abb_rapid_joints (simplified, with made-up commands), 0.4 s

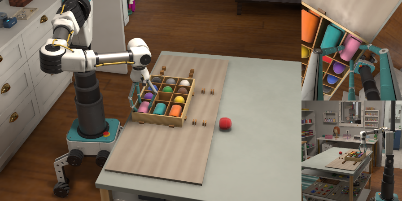R joints 110 90 -115 115 -93 82 34, 377 -409 66, 0 1 -100, -99 15 0, 59, tips 0 -35 200, 32 18 200, -32 18 201. Torso joints 323. Base. Camera 632 -1970 1158, -11 82 -56, 99 11 -4
MoveAbsJ [109.6,89.6,-114.5,114.6,-93.3,82.4,33.6], v10, fine, tool0;
g_MoveTo 58.9;
Set_thumb [0.0,-34.8,200.3];
Set_index [31.5,18.1,200.4];
Set_middle [-31.7,18.1,200.8];
Set_torso [323.2];
Set_base [0.0,0.0,0.0];

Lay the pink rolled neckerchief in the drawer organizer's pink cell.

MoveAbsJ [110.9,90.0,-112.6,115.0,-92.1,85.4,33.6], v40, fine, tool0;
g_MoveTo 56.4;
Set_thumb [0.0,-35.6,199.9];
Set_index [29.8,17.1,199.8];
Set_middle [-29.7,17.0,199.8];
Set_base [0.0,-0.1,0.0];
